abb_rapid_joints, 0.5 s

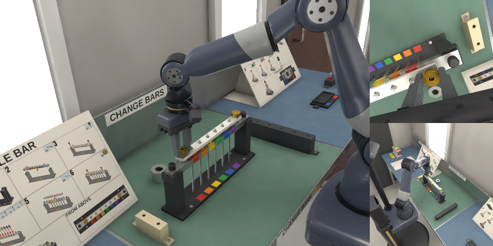R joints -30 34 76 0 69 36, 483 242 186, 1 0 -100, 11 99 0, 27. Torso joints 530. Base. Camera -71 863 712, 58 -67 -47, -77 -63 -6
MoveAbsJ [-29.8,33.9,76.2,-0.1,69.3,36.1], vmax, fine, tool0;
g_MoveTo 27.1;
Set_torso [529.7];
Set_base [0.0,0.0,0.0];

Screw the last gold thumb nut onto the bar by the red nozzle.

MoveAbsJ [-29.9,33.9,76.5,-0.1,68.9,95.3], vmax, fine, tool0;
g_MoveTo 0.4;
